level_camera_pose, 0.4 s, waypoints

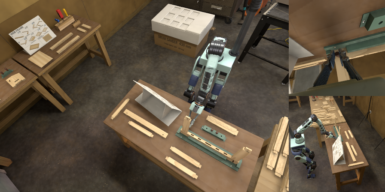R 222 1292 557, -41 71 -58, 82 0 -57, 17. Base. Camera 1353, -9 83 55, 99 11 0
R555823389459571442582500443017 B500500500

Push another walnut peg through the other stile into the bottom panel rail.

R554823387459571442582500443000
